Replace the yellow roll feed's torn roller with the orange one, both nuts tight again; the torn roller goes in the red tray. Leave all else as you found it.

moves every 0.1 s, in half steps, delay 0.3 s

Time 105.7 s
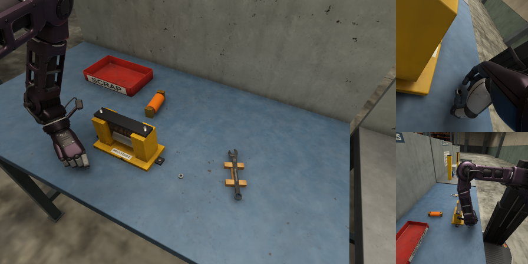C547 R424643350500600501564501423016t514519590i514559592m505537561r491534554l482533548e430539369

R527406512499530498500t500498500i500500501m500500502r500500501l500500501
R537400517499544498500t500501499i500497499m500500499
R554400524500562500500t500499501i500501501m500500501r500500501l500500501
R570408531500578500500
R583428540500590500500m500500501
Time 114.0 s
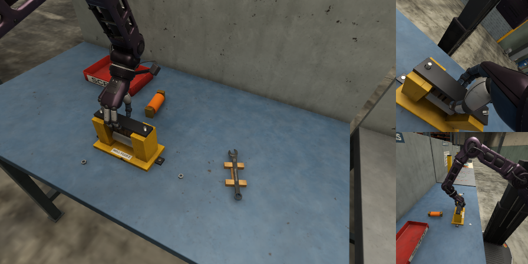C547 R454615365500600500457500410035t513514605i520562606m505562605r491533556l482532550e452516353

Rt501517496i499489498m499489497r500500497l501500498
Rt502522494i499487497m499487496
Rl501500498
Rt502522494i499486496m500487496r500500498l501500498
Rr500500498
Rr500500498l500500498
hold
Ri498487497r500500498l500500498
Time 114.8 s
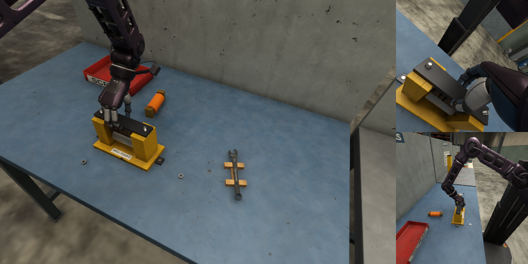C547 R454615365500600500457500410030t513517604i520560605m506560605r491533552l483533547e452516353

hold
Rr500501498l500501498
hold
hold
Rr500501498l500501499
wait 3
R498488501
R498478501
R499478498
hold
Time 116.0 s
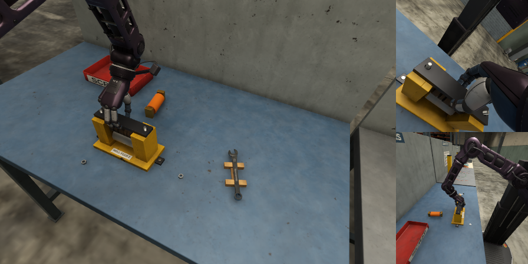C547 R454615365500600500457500410030t513517604i520560606m506560605r492535547l482535543e452516353

hold
hold
R498484501
R497474499
R499466496
R498466488
